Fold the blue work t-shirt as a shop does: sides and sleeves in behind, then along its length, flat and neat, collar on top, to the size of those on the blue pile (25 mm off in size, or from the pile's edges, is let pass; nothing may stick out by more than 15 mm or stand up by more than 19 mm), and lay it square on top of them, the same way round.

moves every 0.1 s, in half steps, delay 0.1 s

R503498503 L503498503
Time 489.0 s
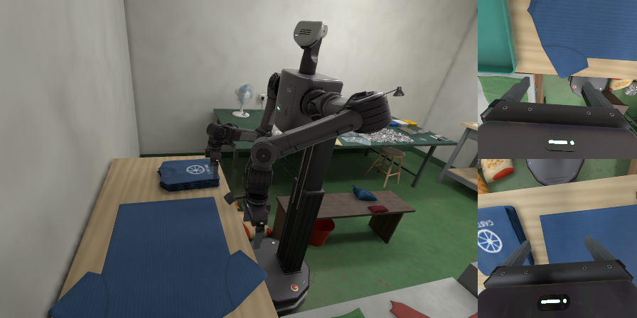C527 R485659511500600500523500403110e549629570 L526645395500600500477500597110e590539401

R501500504
R496502510501498504500
R488504517501492510500
R480508525504486516500
R474510533505482520500
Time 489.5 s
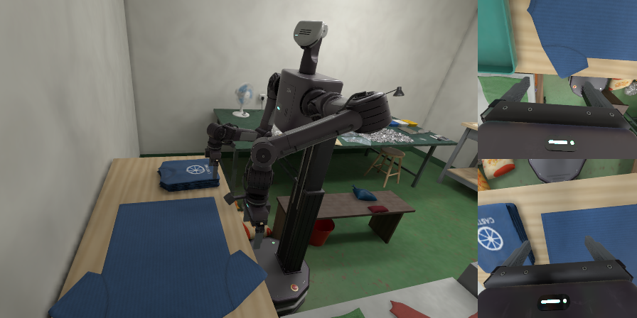C527 R483660513495600501527502404110e549630574 L526646395500600500477500597110e590539401

R470512540507478524500e493502548
R468512545508470528500e495502558
R471512548508464528500e493498571
R478512546509458527500e491492578
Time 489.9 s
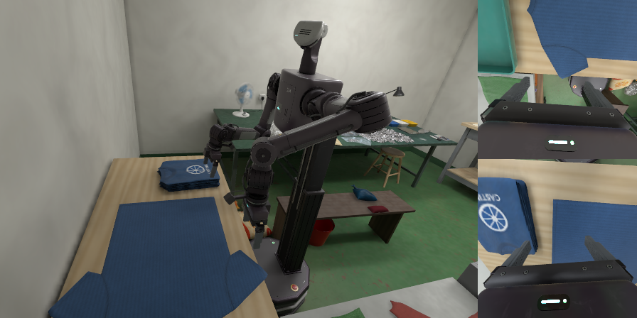C527 R476663521475597504544515411110e548630588 L525645395500600500477500597110e590539401

R488512545511452526500e491486583
R501514544511446523500e491480589
R518518541511442517500e493472590
R536522543513438510500e495466590
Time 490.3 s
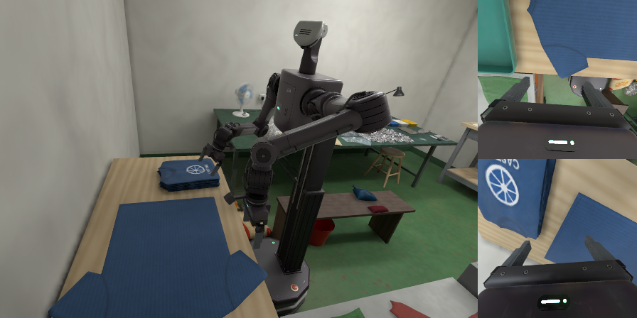C527 R474666531457590498570532436110e546625608 L526645395500600500477500597110e590538401

R554526548514436503500e497460589
R568530554516438496500e497454583
R581532561517440489500e499450576
R592532570517444483500e500446569
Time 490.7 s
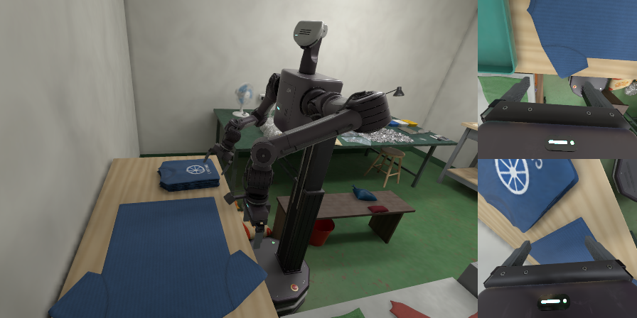C527 R487672541460591488590537479110e545614628 L526645395500600500477500597110e590538401

R599528577517448478500e499446562
R599522582519454476500e496446554
R595516587517460475500e496448545
R588510582517466475500e496454537
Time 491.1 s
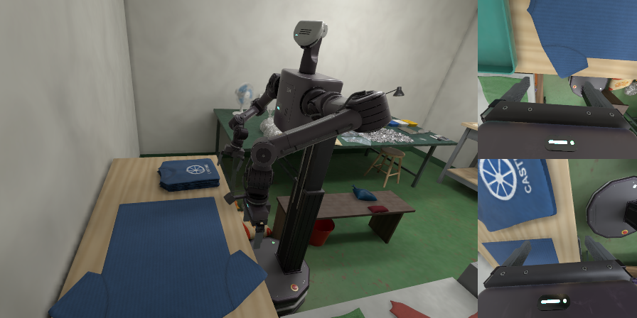C527 R508678558479597489596522519110e545601641 L526645395500600500477500597110e590539401

R575504575516472476500
R561500563513480479500
R544498549510486485500
R528496532506490492500
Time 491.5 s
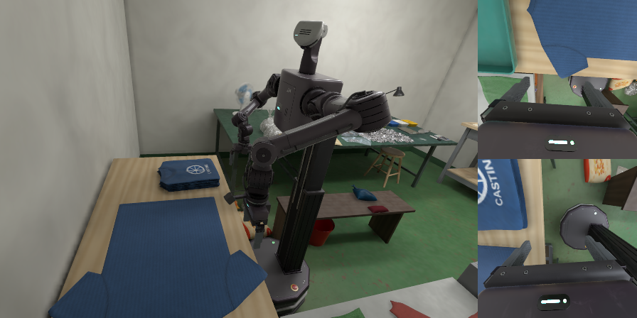C527 R523678574497600498592503539110e545593646 L526645395500600500477500597110e590539401

R514498514
R504500507501500499500
R501500501
hold
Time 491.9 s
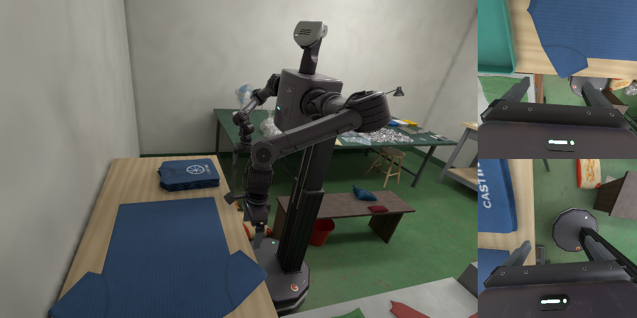C527 R525678577500600500591500542110e545592647 L526645395500600500477500597110e590539401

hold
L511502512500504500500
R501502501500500500494 L522508523500510500494
L533514535500516500500
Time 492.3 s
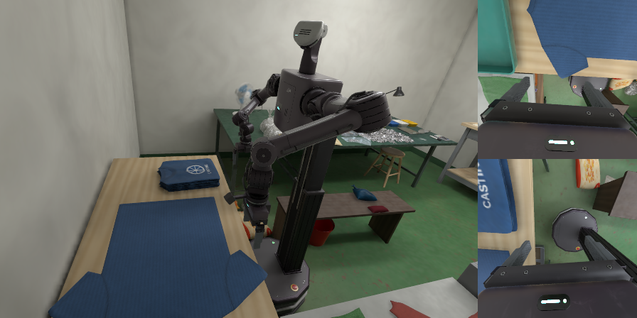C527 R525678576500600500591500542110e545593647 L527646397500600500479500598110e592540401

R503502503500500500489 L543520542499520501489
R503504503 L549524550499524501500e535518499
R501504501500500500483 L551526556500526500491e520492503
R500504503 L553526558500526500500e508476506
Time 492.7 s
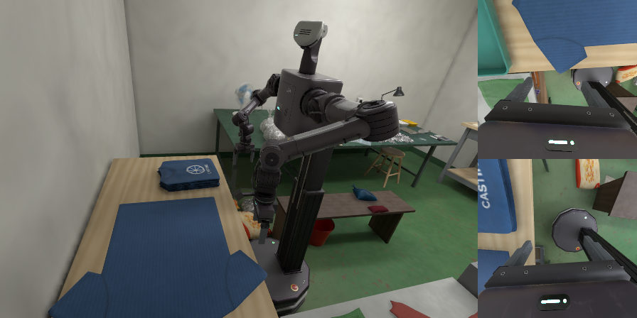C527 R526679576500600500591499542093e545593647 L535651406500600500495500600093e599542401

R500504503499500501495 L554528559500526500495e501476507
R501504501 L553528558500526500500
R501504501500500500495 L554528556500526500495
L554526556500528500500
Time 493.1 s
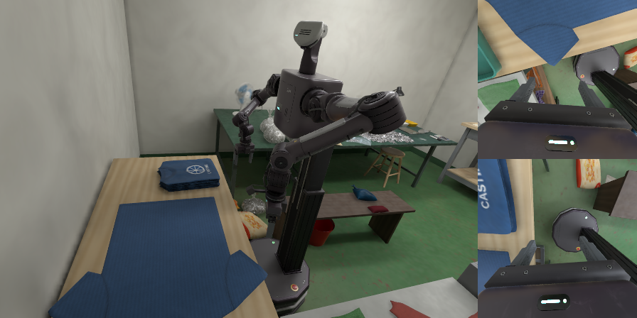C527 R525680577500600500591500542083e545593647 L547658419500600500515500599083e599537402

R501504501500500500495 L554528556500528500495
L551528556500526500500
R503504500500500500494 L553528558501526499494
R503504500 L553528558501526499500
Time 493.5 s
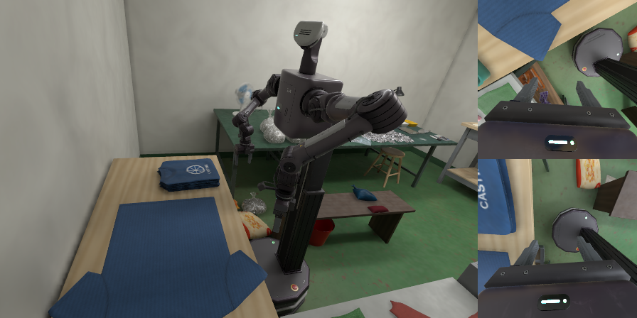C527 R525681576500600500591500542073e546594647 L558664431500600500535500594072e599539401

R501504501500500500495 L553528558500526500495
R503504503 L553528558500526500500
R503504503500500500495 L554530556500528500495
R501504501 L554530556501528501500
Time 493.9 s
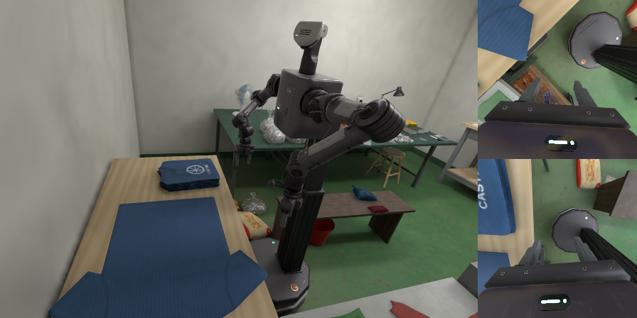C527 R525682577500600500591500542062e546594646 L569671443500600500553500585062e600547400

R501504499499500501495 L551528556501526501495
R503504500 L551528556500526500500
R501504501500500500494 L551528556500526500494
L551528556499526501500
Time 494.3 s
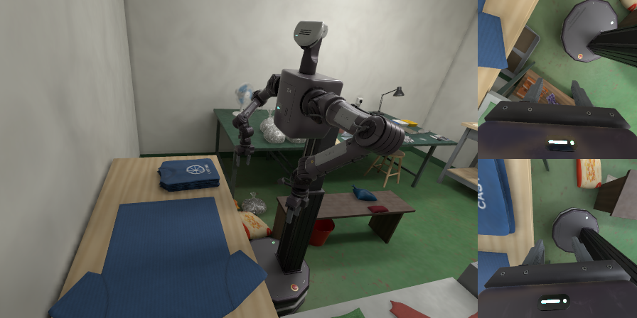C527 R526683577500600500591500542052e546594647 L580677456500600500569500572051e604558400

R501502501500500500495 L553530558499528501495
R501504501 L554530556500528500500
R501504501500500500496 L553528555500526500496
R503504500 L549524550500526500500
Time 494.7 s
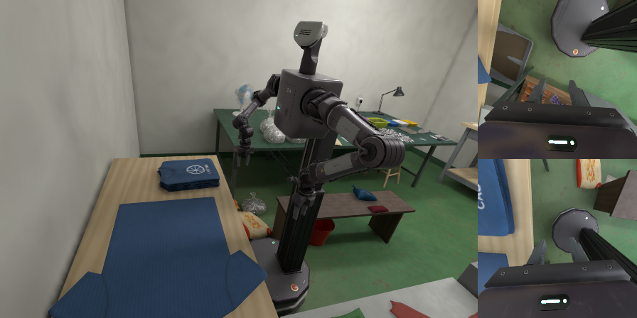C527 R525684577500600500591500542042e546594646 L592684468500600500582500557042e613571404

L543522545500524500500
R501502501 L532518536501518501500
L522512526501512501500
R500500500 L511506512
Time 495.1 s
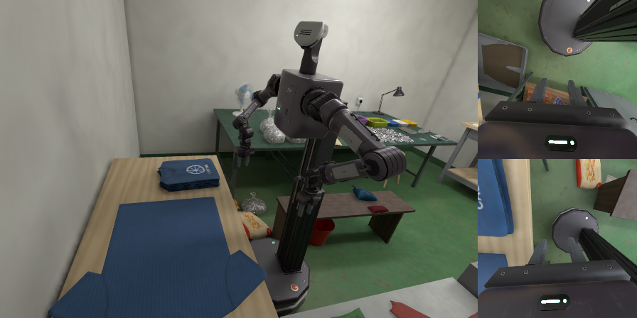C527 R525684577500600500591500542042e546594646 L600688477500600500590500544042e620580409

R500500500500500500497 L504502504499502501497
L500500500499502501497
L501500499500500500500
R503498500500500500497
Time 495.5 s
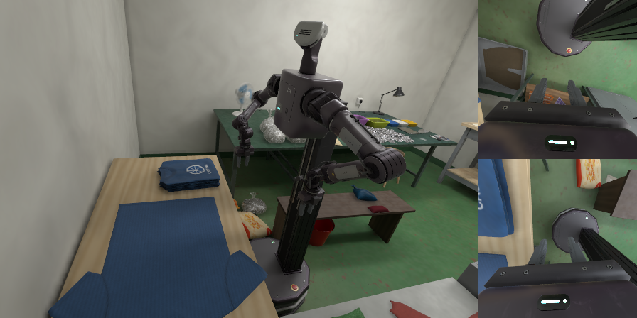C527 R525684577500600500591500542042e546594646 L601689478500600500591500542040e621581410

L501500501
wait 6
R503500500
hold
hold
hold
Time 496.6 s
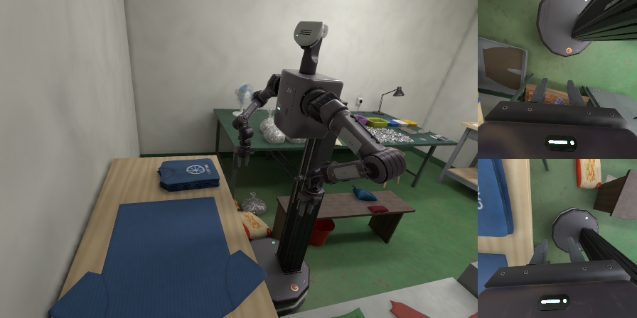C527 R526684577500600500591500542039e546595646 L601689478500600500591500542039e621581410

B503501500
B511502500
R500498500 B522504500
B533506500
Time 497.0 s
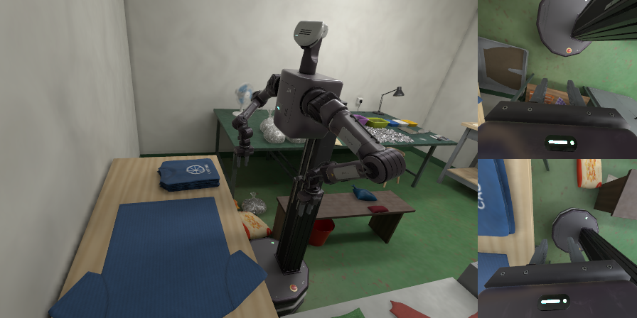C527 R523684575500600500591500542039e542594644 L598689477499600500591501542039e617581408

B542509500
B549510500
B553510501
B553510501
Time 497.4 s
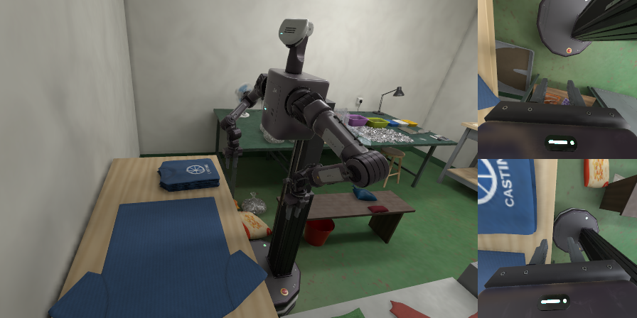C527 R502684566500600500591500542039e523594635 L577689467500600500591500542039e598581399

B550510500
B546509500
B539508500
B530506500
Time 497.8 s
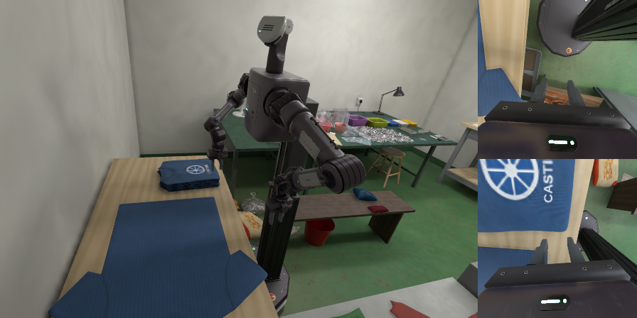C527 R483684557501600500591499542039e504594627 L558689458500600500591500542039e579581391

B519504500
B508501500
hold
hold
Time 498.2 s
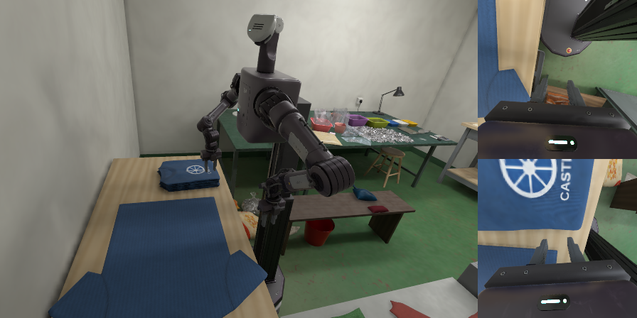C527 R478684555501600500591499542039e499594625 L553689456500600500591500542039e574581389

hold
hold
hold
hold
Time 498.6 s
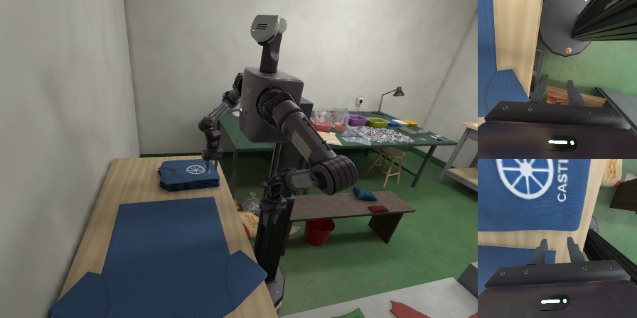C527 R479684555500600500591500542039e499594625 L554689457500600500591500542039e574581389

hold
hold
hold
R502498493500502500500 L497496489500502500500
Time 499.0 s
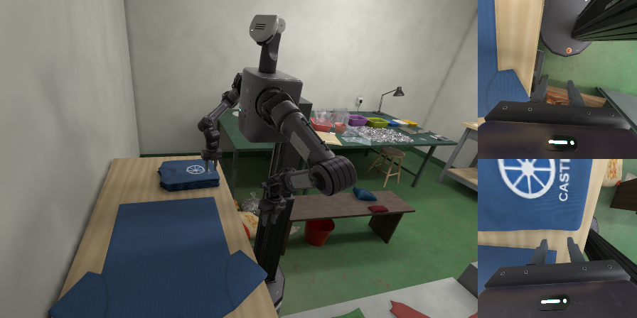C527 R479684555500600500591500542039e499594625 L554689457500600500591500542039e574581388

R500496483 L489494474
R501494472500504500500 L481490460500504500500
R502494462500506500500e484534471 L477488450500506500500
R502492453500508500500e471536464 L474486439500508500500
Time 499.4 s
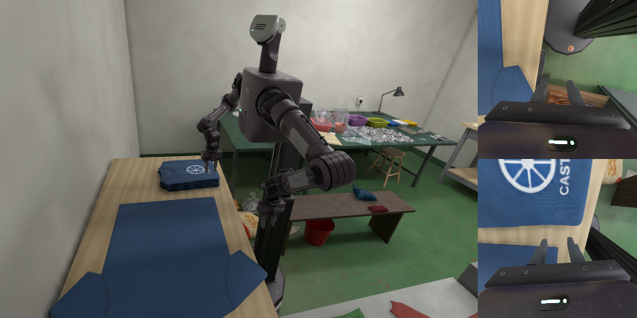C527 R479683549501600500592500539039e497600620 L550687448500600500592500539039e568573383

R504490452501508501500e465534458 L473484434500508500500
R504490452500510500500e458528457 L472482433500508500500
R504492449500510500500e436512456 L472482433500510500500
R504492452500508500500e417494455 L472482433500510500500
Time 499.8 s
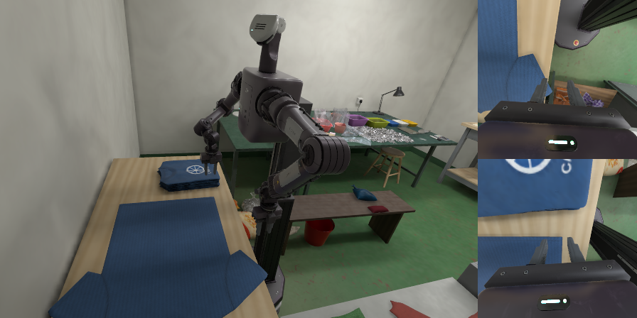C527 R479681538500600500595500532039e487606611 L543683433500600500594500533039e558558379

R502490453500508500500e415484452 L472484433500508500500
R504492458500508500500e425484451 L473484437500508500500
R504492463500506500500e439486454 L476486446500506500500
R503494472500504500500e458490462 L482488459499504501500
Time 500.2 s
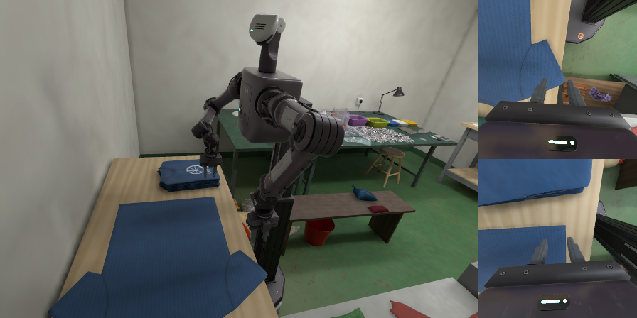C527 R479680528500600500596500527039e471602601 L537680419500600500596500527039e552546379

R503494480500504500500e471494473 L491492473499504501500
R503496492e485496484 L496496487
hold
R501500501
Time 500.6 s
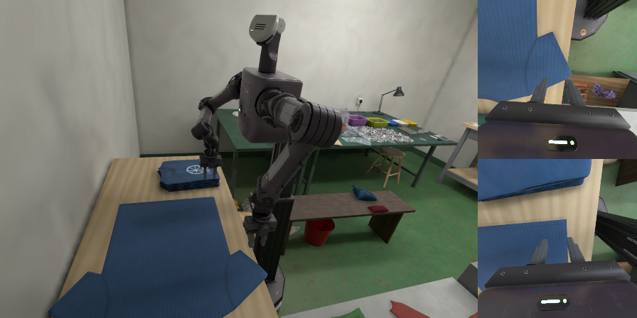C527 R479679525500600500597500526039e467601597 L535679415500600500597500526039e550543379

hold
L501498501
hold
R501502501 L501502501
R501514501e499514501 L501514504e500516500
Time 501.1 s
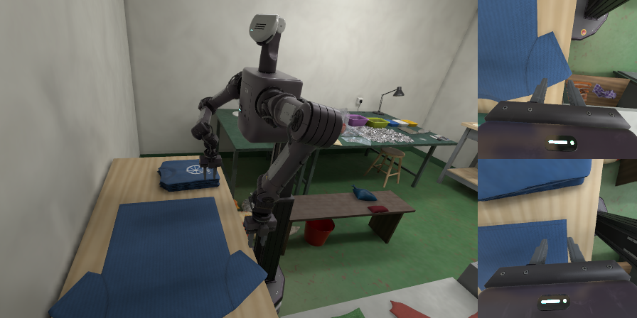C527 R479679525500600500597500526039e467602597 L535680415500600500597500526039e550544379

R503530503e499532501 L503528503e500532500
R501542504e501542501 L503542503e503544500
R500552503e503544503 L500550503e507556499
R500548503e501542501 L501546501e504550499
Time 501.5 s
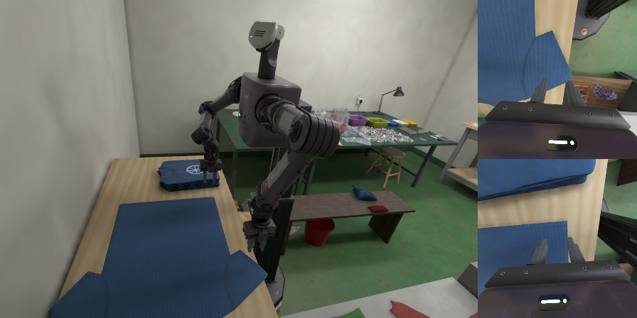C527 R479689525500600500597500525039e468610597 L535689415500600500597500526039e551553379

R501540501e500540500 L501540501e500542500
R501536501e500538500 L501536501e500538500
R501538501e500538500 L501538501e500540500
R501536501e499538499 L501536501e500538500
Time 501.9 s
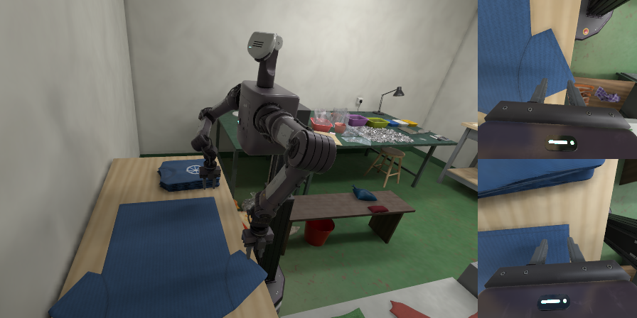C527 R479698525500600500597500526039e468619597 L535698415500600500597500526039e551562379

R503534503e497538500 L503534503e499536501
R501530501e496538499 L503530503e496530501
R501520501e496530499 L501518501e493518501
hold
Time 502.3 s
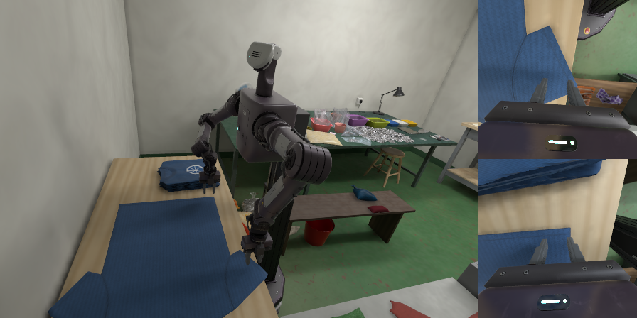C527 R479704525500600500597500526039e467626597 L536704415500600500597500526039e550568379

hold
hold
hold
hold
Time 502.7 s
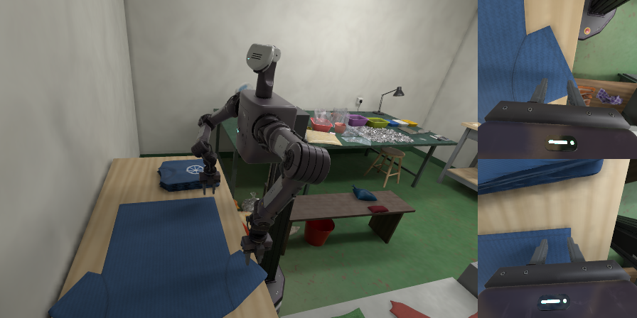C527 R479704525500600500597500526039e467627597 L536704415500600500597500526039e550568379

R503518503e496496501 L503518497
R504536504e493492501 L504534493501500499500
R504538504e492490500 L504536496
R503530503e489490497 L503530500
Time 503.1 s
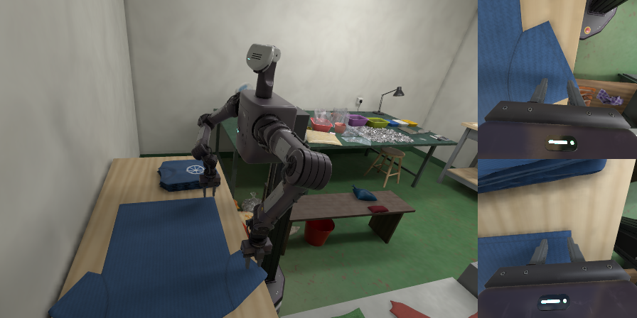C527 R480710525500600500597500525039e466625597 L536710414500600501597500526039e553574378

R501522501e493494498 L503522503
R501514501 L500514503
R501510501 L500508503
R501508501 L501506501
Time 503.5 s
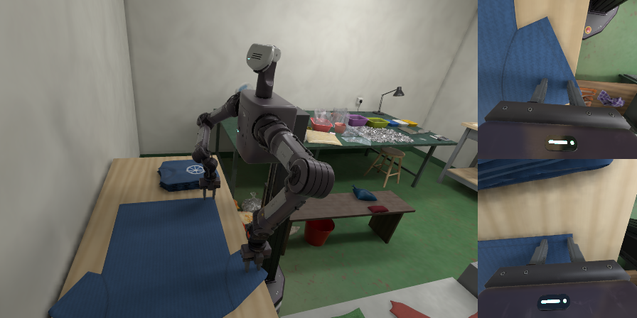C527 R480714525500600500597500526039e465625596 L536714414500600501597500526039e555578378

L501504501
hold
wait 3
R499504501500500500496 L499504501500500500496
R497504500500500500490 L497504500500500500490
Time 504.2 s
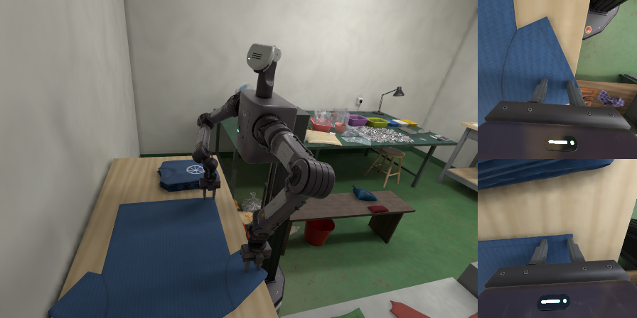C527 R480714525499600500597500526039e465625596 L536714414500600500597500526039e555579378

R496506501 L494504500
R493504501499502499490 L492504500499500501490
R492504500 L494504500500500500494
R494506500500500500490 L493504498500500500490
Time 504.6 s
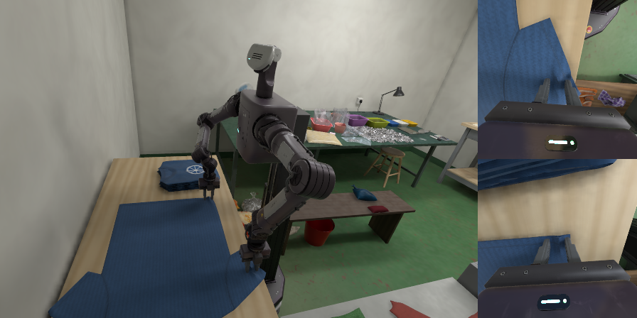C527 R479714525500600500597500525029e465625596 L535714414500600500597500526025e556579378

R494506500 L493504498
R497504503501500499496 L496504499500500500496
R496504501 L493504498
R494506500500500500494 L493504498499500501494
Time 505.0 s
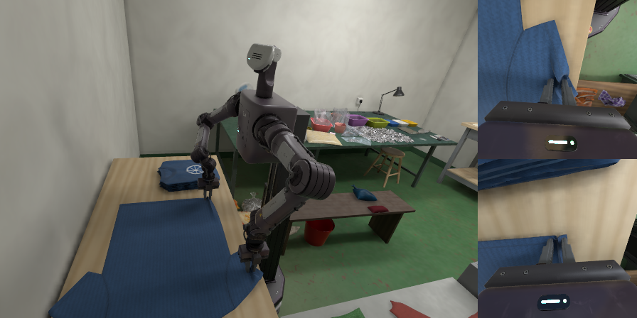C527 R478714525500600500597500525016e465625595 L534714414501600501597499525015e556579378

R493506501 L493504498499500501500
R493504501500500500495 L494504500500500500495
R493504501500500500495 L493504498500500500495
R494506500 L493504498
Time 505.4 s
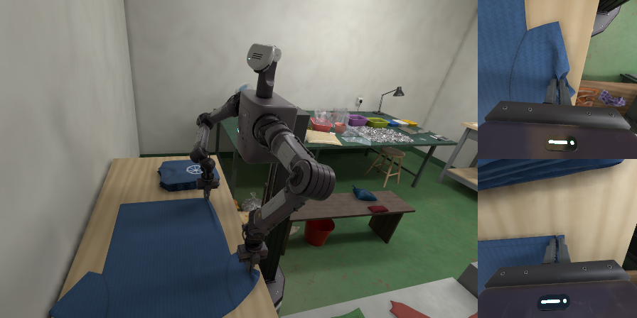C527 R476714524500600500597500526005e464624595 L532714413501600500597499525004e556580379

hold
hold
R500506503500500500490 L499504499499500501490
hold
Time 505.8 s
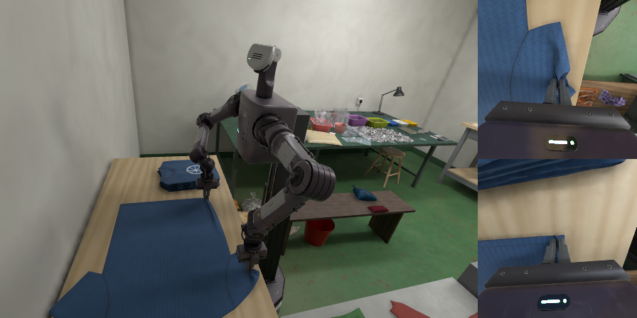C527 R476714524500600500597500526004e464624595 L532714413501600500597499525004e556580379

hold
R500504503 L497502500
R497498503 L496488499
R494490503 L490472498
R494482503 L487456498
